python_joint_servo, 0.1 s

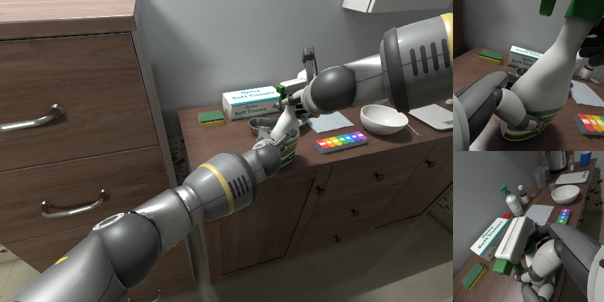R joints -29 126 28 116 -142 52 5, 679 -315 213, 74 38 -56, 27 -93 -27, 61, tips 10 6 104, 17 78 105, 4 81 105, -11 78 102, -23 76 91. L joints 75 -16 -78 52 -1 -40 132, 684 -320 78, 24 -81 -53, -96 -29 0, 50, tips 13 -8 105, 18 -71 105, 3 -71 105, -10 -70 102, -23 -67 91. Torso joints 205. Camera 232 -23 492, 73 -21 -65, -28 -96 0
right.servo_j([-0.507, 2.193, 0.482, 2.029, -2.477, 0.907, 0.081])
right.gripper.move(0.061)
right.move_thumb(0.010, 0.006, 0.104)
right.move_index(0.017, 0.078, 0.105)
right.move_middle(0.004, 0.081, 0.105)
right.move_ring(-0.011, 0.078, 0.102)
right.move_little(-0.023, 0.076, 0.091)
left.servo_j([1.302, -0.288, -1.358, 0.914, -0.021, -0.698, 2.299])
left.gripper.move(0.050)
left.move_thumb(0.013, -0.008, 0.105)
left.move_index(0.018, -0.071, 0.105)
left.move_middle(0.003, -0.071, 0.105)
left.move_ring(-0.010, -0.070, 0.102)
left.move_little(-0.023, -0.067, 0.091)
torso.move(0.205)

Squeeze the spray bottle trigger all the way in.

right.servo_j([-0.507, 2.191, 0.481, 2.029, -2.478, 0.906, 0.081])
right.gripper.move(0.080)
right.move_thumb(0.014, -0.005, 0.104)
right.move_index(0.018, 0.089, 0.105)
right.move_middle(0.003, 0.092, 0.105)
right.move_ring(-0.011, 0.088, 0.102)
right.move_little(-0.023, 0.085, 0.087)
left.servo_j([1.302, -0.287, -1.358, 0.916, -0.019, -0.698, 2.299])
left.gripper.move(0.035)
left.move_thumb(0.015, -0.043, 0.095)
left.move_index(0.018, -0.052, 0.102)
left.move_middle(0.003, -0.060, 0.103)
left.move_ring(-0.011, -0.066, 0.101)
left.move_little(-0.023, -0.066, 0.092)
